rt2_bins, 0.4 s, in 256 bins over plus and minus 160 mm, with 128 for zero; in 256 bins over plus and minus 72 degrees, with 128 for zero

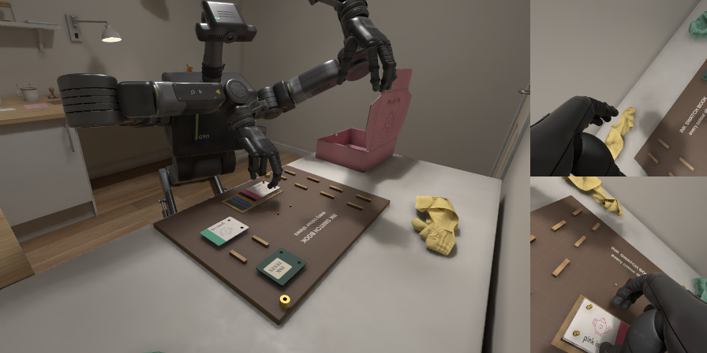R 452 21 820, 2 -1 -100, 94 33 1, 51, tips 15 14 124, 24 80 125, 7 80 126, -10 40 66, -22 39 59. L 541 210 1067, 0 0 -100, -100 0 0, 96, tips 15 12 123, 21 -106 124, 4 -106 125, -13 -107 122, -28 -104 102. Camera 1016 -289 1121, -79 44 -42, 47 88 4

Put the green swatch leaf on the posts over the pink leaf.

0 171 75 139 128 129 129 119 128 128 128 128 128 128 128 128 128 128 128 128 128 128 128 128 128 128 128 128 128 0 128 128 128 128 128 128 128 128 128 128 128 128 128 128 128
